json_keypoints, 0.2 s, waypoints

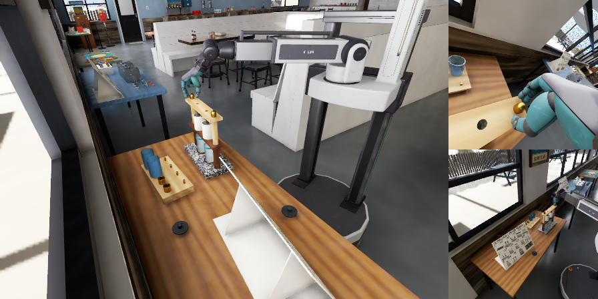R 570 -493 303, -1 0 -100, 35 -94 -1, 38, tips 15 21 122, 24 73 123, 7 74 123, -9 31 76, -18 32 66. Base. Camera 1251 397 683, -60 -60 -53, -69 72 -4
{"arm": {"points": [571.3, -493.5, 423.3, 559.9, -466.1, 303.5, 580.3, -520.3, 303.1], "thumb": [15.3, 20.5, 121.9], "index": [24.3, 73.3, 122.7], "middle": [6.8, 73.5, 122.9], "ring": [-8.6, 30.7, 76.5], "little": [-18.0, 31.6, 66.3]}, "base": [0.0, 0.0, 0.000]}

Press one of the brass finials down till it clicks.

{"arm": {"points": [571.6, -492.6, 440.3, 560.6, -466.3, 320.3, 580.7, -520.2, 320.4], "thumb": [15.4, 20.5, 121.9], "index": [24.3, 72.5, 122.6], "middle": [6.7, 73.6, 122.8], "ring": [-8.7, 31.0, 77.3], "little": [-18.0, 32.4, 69.6]}, "base": [-0.2, 0.1, 0.000]}
